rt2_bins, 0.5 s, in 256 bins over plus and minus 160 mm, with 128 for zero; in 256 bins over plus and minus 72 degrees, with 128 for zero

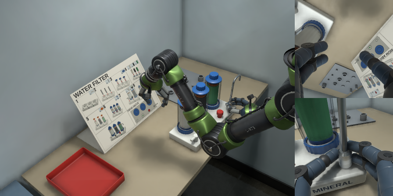R 451 -126 862, 96 -19 -19, -19 -98 1, 12, tips 0 -15 144, 12 12 145, -12 17 146. L 611 227 1015, 4 -21 -98, 90 43 -6, 49, tips 0 34 146, 12 -33 146, -12 -32 147. Base. Camera -61 941 1774, 57 -56 -60, -73 -68 -6

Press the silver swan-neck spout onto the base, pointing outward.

0 128 128 125 128 128 128 255 128 128 128 128 128 128 128 128 128 128 128 128 128 128 128 154 128 128 128 128 128 128 128 128 128 128 128 128
